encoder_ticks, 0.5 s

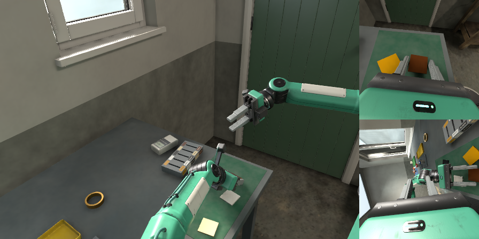R joints 69 103 -66 109 163 -56 10, 477 -455 226, 49 82 -29, -8 -29 -95, 36. L joints 90 -21 -105 63 130 -32 136, 455 -427 15, -21 -75 -63, -96 27 0, 55. Torso joints 422. Camera 258 248 685, 44 -73 -52, -87 -49 -5
2830,3224,1303,3283,3908,1416,2157,36,3067,1808,852,2768,3525,1689,3601,55,422

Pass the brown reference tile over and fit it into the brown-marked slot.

2827,3218,1304,3288,3903,1427,2161,36,3083,1815,865,2780,3526,1687,3611,39,422
